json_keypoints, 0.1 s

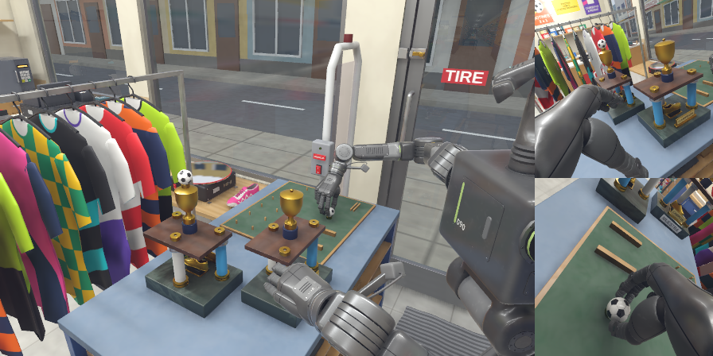R 290 -498 945, 0 0 -100, 67 74 0, 32, tips 15 20 125, 24 67 126, 6 67 125, -10 40 65, -21 39 59. L 474 173 1139, -10 -56 -82, -64 67 -38, 96, tips 15 12 123, 21 -106 124, 4 -106 125, -13 -107 122, -28 -104 102. Base. Camera 563 691 1606, -3 -91 -40, -100 3 0
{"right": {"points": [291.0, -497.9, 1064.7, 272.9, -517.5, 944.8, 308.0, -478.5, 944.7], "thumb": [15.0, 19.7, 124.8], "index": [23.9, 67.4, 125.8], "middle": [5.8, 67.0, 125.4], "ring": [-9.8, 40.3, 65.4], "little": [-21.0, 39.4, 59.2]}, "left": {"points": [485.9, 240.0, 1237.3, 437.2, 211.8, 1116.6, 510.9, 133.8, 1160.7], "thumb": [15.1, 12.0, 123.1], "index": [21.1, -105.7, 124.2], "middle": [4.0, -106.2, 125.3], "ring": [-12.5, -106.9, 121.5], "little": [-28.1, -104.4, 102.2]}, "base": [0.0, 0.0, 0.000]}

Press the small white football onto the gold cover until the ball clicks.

{"right": {"points": [291.2, -498.0, 1065.1, 278.4, -511.6, 945.2, 302.8, -484.5, 945.1], "thumb": [16.9, 41.0, 119.8], "index": [22.5, 55.5, 123.3], "middle": [5.8, 58.9, 122.5], "ring": [-9.8, 40.3, 62.9], "little": [-21.0, 39.4, 56.3]}, "left": {"points": [486.1, 240.1, 1237.2, 437.2, 211.7, 1116.6, 511.0, 133.8, 1160.7]}, "base": [0.1, -0.1, 0.000]}
